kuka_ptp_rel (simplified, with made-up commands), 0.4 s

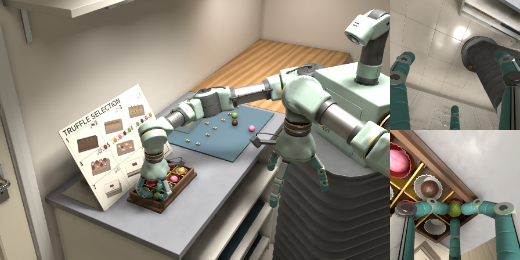R joints 74 27 -73 64 -144 113 125, 617 -223 883, 0 0 -100, 61 79 0, 24, tips 0 -20 133, 17 10 132, -17 10 133. L joints 114 43 -85 113 -111 128 -62, 409 193 1158, 0 0 -100, 0 -100 0, 142, tips 0 82 147, 71 -41 147, -71 -41 147. Torso joints 379. Base. Camera 946 860 1786, -34 -79 -50, -92 40 0

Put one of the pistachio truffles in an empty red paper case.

R: PTP_REL {A1 1.33, A2 1.02, A3 -0.42, A4 1.76, A5 0.42, A6 1.63, A7 -0.48}
R: GRIP(29.3)
R: SET_thumb({thumb_x 0.0, thumb_y -3.2, thumb_z -0.3})
R: SET_index({index_x 3.6, index_y 1.5, index_z 0.7})
R: SET_middle({middle_x -3.2, middle_y 2.2, middle_z 0.2})
